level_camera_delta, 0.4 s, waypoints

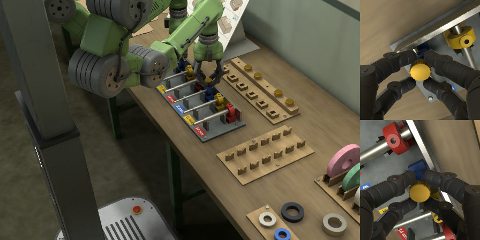R 53 914 1267, 0 100 0, 100 0 6, 8, tips 19 -12 147, 18 12 146, -18 12 147, -18 -12 147. L -39 913 1435, 0 100 0, -4 0 -100, 8, tips 19 11 147, 18 -12 146, -18 -12 146, -18 12 146. Base. Camera 1001, -3 65 76, 100 4 0

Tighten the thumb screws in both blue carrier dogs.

R500500499500501500493t500504500i500496500m500495500r500505500 L501500500500500500492t500495500i500504500m500504500r500495500 B500500500
